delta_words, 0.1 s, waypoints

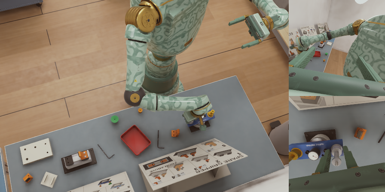R 306 1320 444, 0 100 0, -89 0 -45, 33. L 460 989 726, -92 7 -38, -38 -9 92, 110. Base. Camera 2288, 5 92 39, 100 -5 0

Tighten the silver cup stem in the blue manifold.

R right 0 ccw 39 L right 0 B500500500
